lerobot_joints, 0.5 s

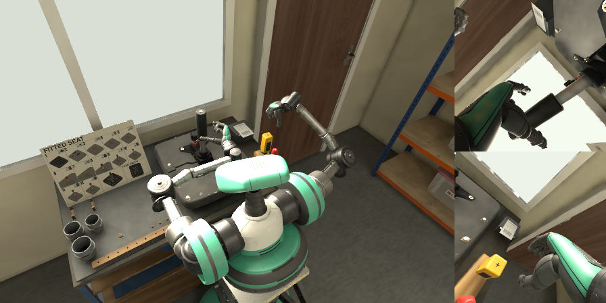R joints 72 80 -22 112 -110 96 -154, 498 -418 1051, 2 -14 -99, 99 -13 4, 55, tips 15 12 125, 21 82 126, 4 82 126, -13 83 122, -28 85 109. L joints 104 6 -88 102 1 -89 -4, 590 -99 1051, 87 50 0, -50 87 3, 96, tips 15 12 123, 23 -105 124, 6 -106 125, -10 -40 68, -21 -38 64. Torso joints 151. Base. Camera -298 363 1914, 60 -38 -71, -52 -85 2
{"right_j1.pos": 72.0, "right_j2.pos": 80.1, "right_j3.pos": -21.7, "right_j4.pos": 112.2, "right_j5.pos": -109.7, "right_j6.pos": 95.8, "right_j7.pos": -153.7, "right_grip.pos": 58, "right_thumb_x.pos": 14.9, "right_thumb_y.pos": 11.9, "right_thumb_z.pos": 124.6, "right_index_x.pos": 20.9, "right_index_y.pos": 82.3, "right_index_z.pos": 125.6, "right_middle_x.pos": 3.8, "right_middle_y.pos": 82.1, "right_middle_z.pos": 125.7, "right_ring_x.pos": -12.5, "right_ring_y.pos": 82.6, "right_ring_z.pos": 121.6, "right_little_x.pos": -27.7, "right_little_y.pos": 84.7, "right_little_z.pos": 109.4, "left_j1.pos": 103.8, "left_j2.pos": 6.2, "left_j3.pos": -87.5, "left_j4.pos": 102.3, "left_j5.pos": 0.9, "left_j6.pos": -89.1, "left_j7.pos": -4.3, "left_grip.pos": 100, "left_thumb_x.pos": 15.1, "left_thumb_y.pos": 12.2, "left_thumb_z.pos": 123.0, "left_index_x.pos": 23.4, "left_index_y.pos": -105.4, "left_index_z.pos": 124.3, "left_middle_x.pos": 6.2, "left_middle_y.pos": -105.6, "left_middle_z.pos": 125.2, "left_ring_x.pos": -10.1, "left_ring_y.pos": -40.3, "left_ring_z.pos": 68.4, "left_little_x.pos": -20.9, "left_little_y.pos": -37.9, "left_little_z.pos": 64.5, "t1.pos": 150.6, "forward.pos": 0.0, "left.pos": 0.0, "turn_left.pos": 0.0}

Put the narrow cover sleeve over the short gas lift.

{"right_j1.pos": 72.0, "right_j2.pos": 80.0, "right_j3.pos": -21.7, "right_j4.pos": 112.2, "right_j5.pos": -109.8, "right_j6.pos": 95.8, "right_j7.pos": -153.7, "right_grip.pos": 58, "right_thumb_x.pos": 15.0, "right_thumb_y.pos": 11.7, "right_thumb_z.pos": 124.6, "right_index_x.pos": 20.8, "right_index_y.pos": 82.5, "right_index_z.pos": 125.6, "right_middle_x.pos": 3.8, "right_middle_y.pos": 82.3, "right_middle_z.pos": 125.7, "right_ring_x.pos": -12.5, "right_ring_y.pos": 82.8, "right_ring_z.pos": 121.6, "right_little_x.pos": -27.6, "right_little_y.pos": 84.7, "right_little_z.pos": 109.4, "left_j1.pos": 103.0, "left_j2.pos": 5.8, "left_j3.pos": -85.0, "left_j4.pos": 108.0, "left_j5.pos": 2.7, "left_j6.pos": -99.3, "left_j7.pos": -0.8, "left_grip.pos": 78, "left_thumb_x.pos": 15.1, "left_thumb_y.pos": -2.9, "left_thumb_z.pos": 124.2, "left_index_x.pos": 23.4, "left_index_y.pos": -90.5, "left_index_z.pos": 125.5, "left_middle_x.pos": 6.2, "left_middle_y.pos": -91.2, "left_middle_z.pos": 125.2, "left_ring_x.pos": -10.1, "left_ring_y.pos": -40.1, "left_ring_z.pos": 67.0, "left_little_x.pos": -21.0, "left_little_y.pos": -39.3, "left_little_z.pos": 59.6, "t1.pos": 151.0, "forward.pos": -0.1, "left.pos": -0.1, "turn_left.pos": 0.0}
